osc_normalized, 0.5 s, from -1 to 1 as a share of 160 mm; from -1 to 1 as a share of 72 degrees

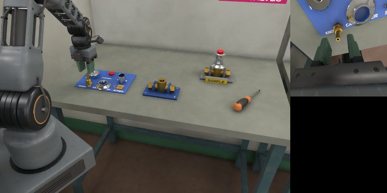R 424 252 914, 1 1 -100, 31 -95 0, 36. Base. Camera -95 -588 1430, 59 57 -57, 68 -73 -2

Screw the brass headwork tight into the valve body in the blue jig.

[0.004, 0.009, -0.182, 0.000, 0.000, 0.000, 0.24, 0.000, 0.000, 0.000]
